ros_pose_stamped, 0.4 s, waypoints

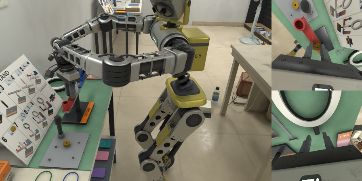R 548 -176 859, -25 5 -97, -19 -98 0, 40. L 501 155 951, 0 0 -100, 61 -79 0, 25. Base. Camera 324 1006 1472, -11 -85 -52, -99 12 1
right_pose: {position: {x: 0.5484, y: -0.1758, z: 0.8588}, orientation: {x: -0.987, y: 0.095, z: 0.128, w: 0.012}}
right_gripper: {position: 0.0398}
left_pose: {position: {x: 0.5012, y: 0.1553, z: 0.9509}, orientation: {x: 0.947, y: 0.320, z: 0.002, w: 0.002}}
left_gripper: {position: 0.0255}
base: {forward: 0.0000, left: 0.0000, turn_left: 0.000}

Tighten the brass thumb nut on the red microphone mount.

right_pose: {position: {x: 0.5481, y: -0.1758, z: 0.8594}, orientation: {x: -0.987, y: 0.096, z: 0.128, w: 0.012}}
left_pose: {position: {x: 0.4999, y: 0.1566, z: 0.9507}, orientation: {x: 0.889, y: 0.459, z: 0.002, w: 0.001}}
left_gripper: {position: 0.0405}
base: {forward: -0.0001, left: 0.0000, turn_left: 0.000}
